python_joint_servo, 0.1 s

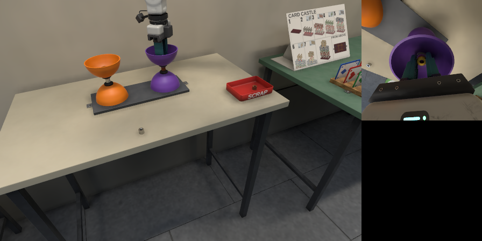R joints 33 77 -96 86 -103 83 10, 820 114 140, 0 0 -100, 70 -72 0, 24. Torso joints 547. Base. Camera 20 346 461, 74 -27 -61, -38 -93 -5
arm.servo_j([0.580, 1.345, -1.674, 1.504, -1.793, 1.455, 0.174])
arm.gripper.move(0.024)
torso.move(0.547)
base.move(0.000, 0.000, 0.000)

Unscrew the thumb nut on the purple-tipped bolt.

arm.servo_j([0.576, 1.372, -1.702, 1.502, -1.764, 1.427, -0.310])
arm.gripper.move(0.000)
